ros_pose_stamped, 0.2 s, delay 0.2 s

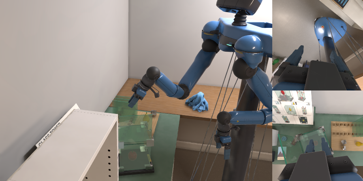R 629 59 392, 50 -17 -85, -16 -98 10, 27. L 119 216 137, -12 0 -99, 0 -100 0, 94. Base. Camera 790 1392 1060, -13 -91 -40, -99 13 2
right_pose: {position: {x: 0.6290, y: 0.0588, z: 0.3917}, orientation: {x: 0.960, y: -0.062, z: 0.263, w: 0.071}}
right_gripper: {position: 0.0272}
left_pose: {position: {x: 0.1186, y: 0.2161, z: 0.1373}, orientation: {x: 0.998, y: 0.002, z: -0.059, w: 0.001}}
left_gripper: {position: 0.0940}
base: {forward: 0.0000, left: 0.0000, turn_left: 0.000}

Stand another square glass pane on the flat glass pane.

right_pose: {position: {x: 0.6310, y: -0.0470, z: 0.3734}, orientation: {x: 0.950, y: -0.098, z: 0.276, w: 0.110}}
left_pose: {position: {x: 0.1181, y: 0.2163, z: 0.1374}, orientation: {x: 0.998, y: 0.002, z: -0.059, w: 0.001}}
base: {forward: -0.0002, left: -0.0001, turn_left: 0.000}
